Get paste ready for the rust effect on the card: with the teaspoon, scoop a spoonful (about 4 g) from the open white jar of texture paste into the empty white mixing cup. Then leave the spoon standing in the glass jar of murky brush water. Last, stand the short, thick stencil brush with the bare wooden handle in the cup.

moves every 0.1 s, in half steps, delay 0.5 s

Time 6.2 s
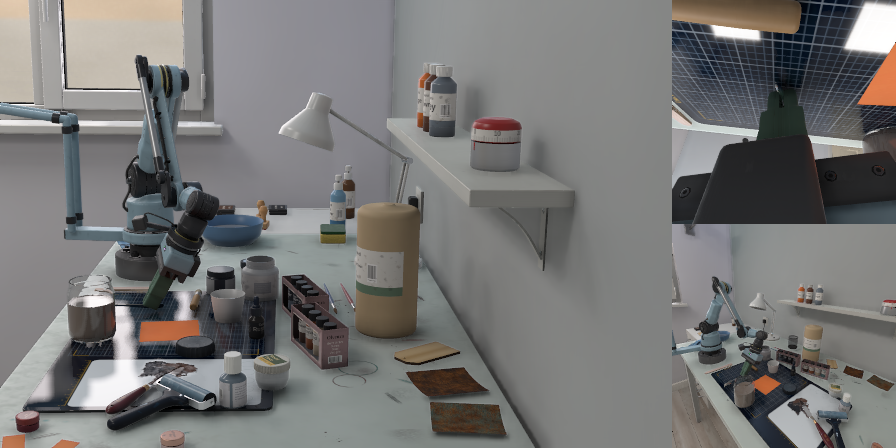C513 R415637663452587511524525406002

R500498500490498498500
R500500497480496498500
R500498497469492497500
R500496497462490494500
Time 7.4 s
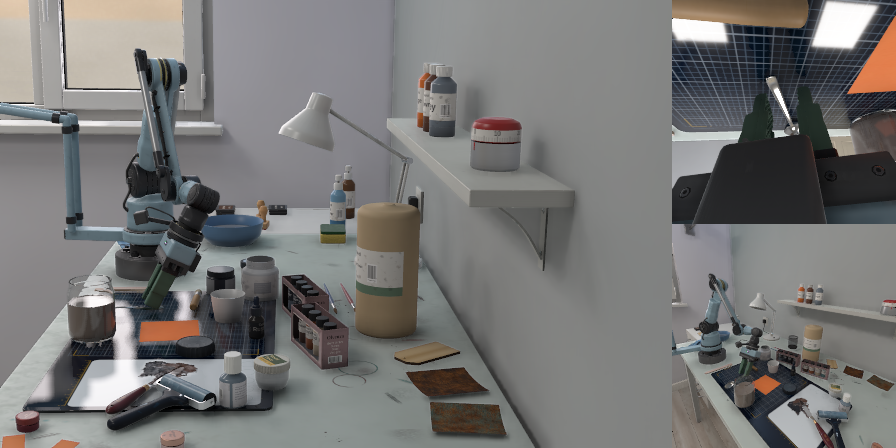C513 R415636663456588485533500405026

R505502491500492500500
R507506489500490500500
R505508493
R503506497500496500500
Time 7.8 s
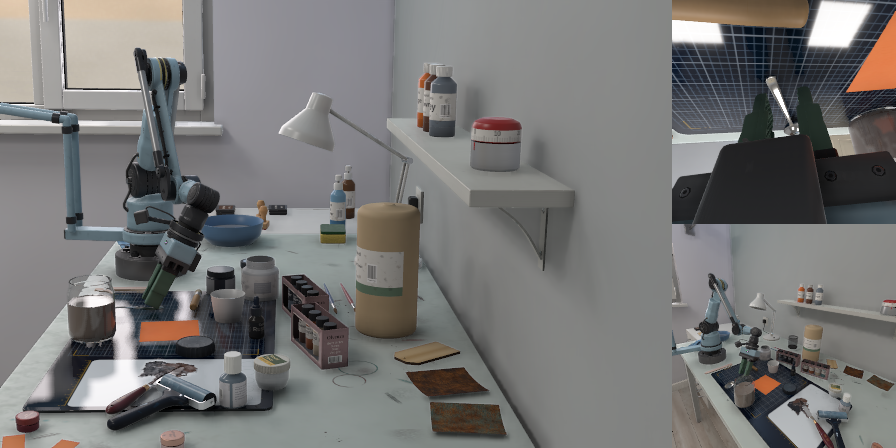C513 R415636663456588485533500405026

R500504500
R498502501
R495498504
R491496508
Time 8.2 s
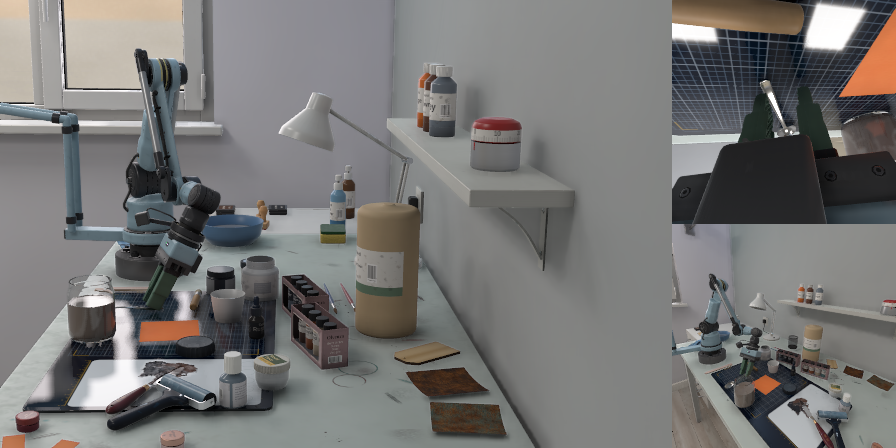C513 R416637661456588482537500407026

R485498510
R483500511
R486500508
hold
